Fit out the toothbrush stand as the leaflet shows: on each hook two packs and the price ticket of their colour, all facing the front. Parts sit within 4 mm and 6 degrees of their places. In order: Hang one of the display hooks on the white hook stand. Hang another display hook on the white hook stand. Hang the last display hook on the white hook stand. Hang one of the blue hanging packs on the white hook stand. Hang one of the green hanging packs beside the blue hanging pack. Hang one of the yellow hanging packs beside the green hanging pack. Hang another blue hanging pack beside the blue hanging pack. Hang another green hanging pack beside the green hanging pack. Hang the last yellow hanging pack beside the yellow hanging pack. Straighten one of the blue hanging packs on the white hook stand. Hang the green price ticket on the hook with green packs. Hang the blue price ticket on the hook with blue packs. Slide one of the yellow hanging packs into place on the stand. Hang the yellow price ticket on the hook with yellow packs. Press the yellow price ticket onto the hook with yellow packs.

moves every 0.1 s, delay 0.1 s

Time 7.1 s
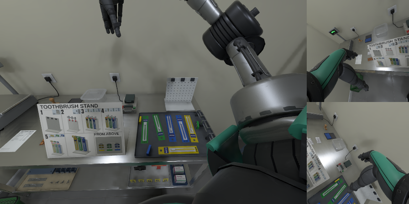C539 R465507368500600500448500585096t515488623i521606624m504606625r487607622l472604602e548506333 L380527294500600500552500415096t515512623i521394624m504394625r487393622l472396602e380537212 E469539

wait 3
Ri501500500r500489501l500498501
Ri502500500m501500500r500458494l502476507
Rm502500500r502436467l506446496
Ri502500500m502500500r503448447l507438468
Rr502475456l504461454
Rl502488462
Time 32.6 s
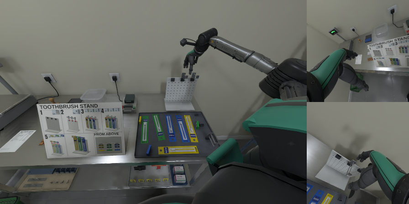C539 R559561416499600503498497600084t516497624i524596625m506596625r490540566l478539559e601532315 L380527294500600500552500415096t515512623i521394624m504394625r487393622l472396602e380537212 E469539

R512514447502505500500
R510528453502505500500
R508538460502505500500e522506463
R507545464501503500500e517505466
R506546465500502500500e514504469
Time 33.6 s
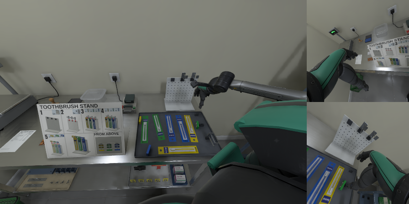C539 R570596373501600509507491599084t516497624i524596625m506596625r490540566l479539559e619534277 L380527294500600500552500415096t515512623i521394624m504394625r487393622l472396602e380537213 E469539

R525538470498497500500e503496470
R526532465498496501500e501495465
R525523459498496501500e500490458
R523512453498496501500
R518504452499496501500
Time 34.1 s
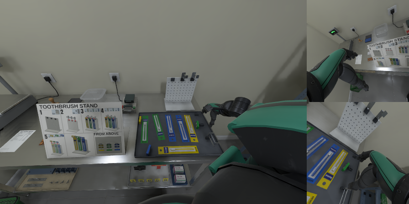C539 R582613354500600506501494600084t516497624i524596625m506596625r490540566l479539559e620529256 L380527294500600500552500415096t515512623i521394624m504394625r487393622l472396602e380537212 E469539

R512505460
R507510473499498500500
R504512487
R502512497
R500508501
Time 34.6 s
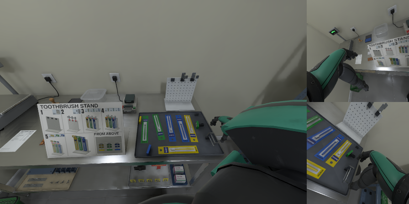C539 R588617339499600505497495600084t516497624i524596625m506596625r490540566l479539559e617526247 L380527294500600500552500415096t515512623i521394624m504394625r487393622l472396602e380537213 E469539

hold
hold
hold
R500503500
R500507501e501508500
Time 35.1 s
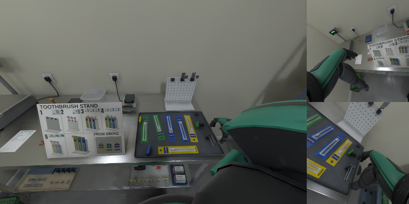C539 R587619339499600505497495600084t516497624i524596625m506596625r490540566l479539559e618527247 L380527294500600500552500415096t515512623i521394624m504394625r487393622l472396602e380537213 E469539

R500513502e501515502
R500519501499500500500e502517504
R500521501
R500519501
R500514500
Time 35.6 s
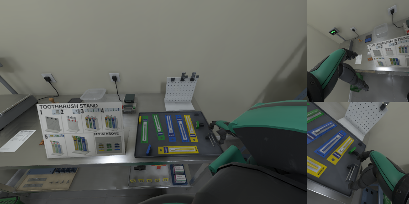C539 R587627340499600504497496600084t516497624i524596625m506596625r490540566l479539559e618535249 L380527294500600500552500415096t515512623i521394624m504394625r487393622l472396602e380537213 E469539

R500509500
hold
hold
hold
Rt499506500i500494500m500494500
hold
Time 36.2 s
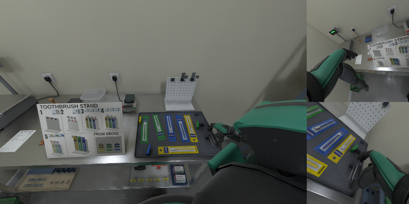C539 R587631340499600504497496600084t516498624i524596625m506596625r490540566l479539559e618537249 L380527294500600500552500415096t515512623i521394624m504394625r487393622l472396602e380537213 E469539

Ri500494500m500494500
Rt500505500i500494500m500495500
Rt501500500i500494500m500495500
R500500500t500499500i500494500m500495500
Rt500499500i500494500m500495500
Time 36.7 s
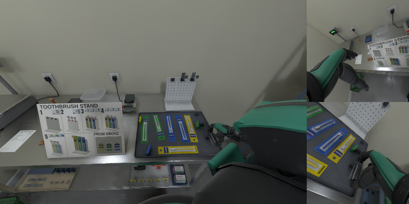C539 R587631340499600504497496600068t515503624i524586625m506587625r490540566l479539559e618537249 L380527294500600500552500415096t515512623i521394624m504394625r487393622l472396602e380537213 E469539

Ri500500501m500495500
Ri500501500m500499500
Rt500510501i500496500m500498500r500500499
Rt501519500i499491499m500494499r500500497l500500498
Rt501525499i499488499m500490498l501500497
R500498500m500489498r500500497
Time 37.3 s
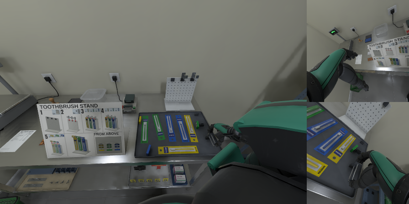C539 R587631340499600504497496600064t515504625i524584625m506584625r490540564l479539558e618537249 L380527294500600500552500415096t515512623i521394624m504394625r487393622l472396602e380537213 E469539

R500496500i499488499m500488498r500500497l501501497
R500490500
R500484500r500500497l500500498
R500475500m499489498r500501497l500500498
R500465500
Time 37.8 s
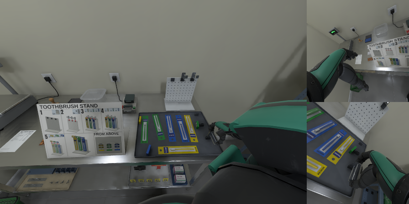C539 R587624340499600504497496600064t515504625i524583625m507583625r490540560l479540554e618531248 L380527294500600500552500415096t515512623i521394624m504394625r487393622l472396602e380537213 E469539

R500459504500500499500r500501497l500501498e496469496
R501459511501499497500
R502464523502498494500
R502473537502498491500r500501499l500501499
R497478547503498490500
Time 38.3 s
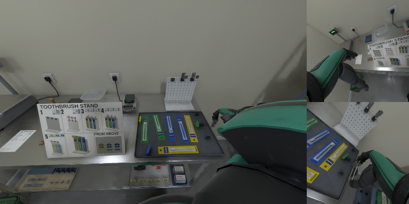C539 R589605349508600506495494600064t515504625i524583625m506583625r490541557l478541552e618519254 L380527294500600500552500415096t515512623i521394624m504394625r487393622l472396602e380537213 E469539

R490478549504498490500e506512541
R482475546505499491500r499501499e504515540
R474472542505500492500e501514543
R467470536505501494500e498512543
R463469532505501497500e495511542
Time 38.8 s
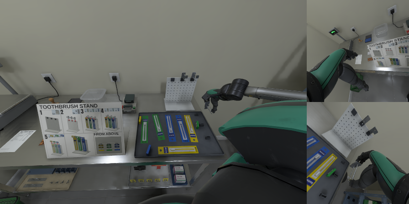C539 R578591372522597513493488599064t515504625i524583625m506583625r490542556l478542551e619526276 L380527294500600500552500415096t515512623i521394624m504394625r487393622l472396602e380537213 E469539

R461469530504501499500e492511542
R460469530503502500500e488510545
R460471531501502502500e484512547
R461469533500501504500
R463470535499501505500
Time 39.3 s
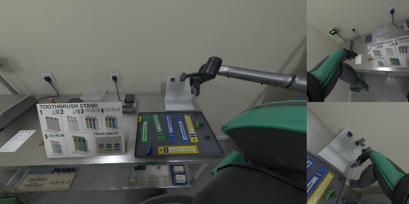C539 R558575389520597515496485599064t515504625i524583625m506583625r489543556l478542551e612531299 L380527294500600500552500415096t515512623i521394624m504394625r487393622l472396602e380537213 E469539

R466473538498501506500
R470474543496501508500
R475477548495500509500
R480482549494499509500
R485487549494499508500
